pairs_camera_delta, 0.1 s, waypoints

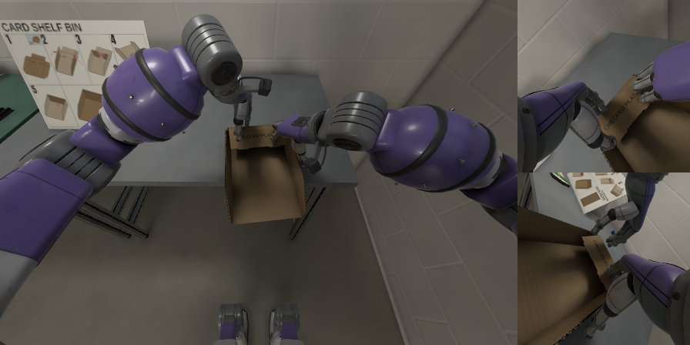R 84 -62 473, 10 38 92, -66 -67 34, 96, tips 15 -12 123, 22 106 124, 4 106 125, -12 107 122. L -45 -120 467, -6 65 76, -18 74 -65, 52, tips 15 -12 125, 21 -79 126, 4 -79 125, -12 -95 122. Base. Head 0 55. Camera 1276, 0 -57 -82

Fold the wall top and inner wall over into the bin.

R: position x=+1 y=+0 z=+2 rotation rx=-0.3 ry=+0.7 rz=+0.3 thumb thumb_x=+0 thumb_y=+0 thumb_z=+0 index index_x=+0 index_y=+0 index_z=+0 middle middle_x=+0 middle_y=-2 middle_z=+1 ring ring_x=+0 ring_y=+0 ring_z=+0 | L: position x=+9 y=-23 z=+22 rotation rx=+0.0 ry=-2.4 rz=-6.8 grip=-2 thumb thumb_x=+0 thumb_y=-2 thumb_z=+0 index index_x=-1 index_y=+0 index_z=+0 middle middle_x=+0 middle_y=+1 middle_z=+0 ring ring_x=+0 ring_y=+2 ring_z=+0 | base forward=+0 left=+0 turn_left=+0.0 | head pan=+0.0 tilt=-0.4
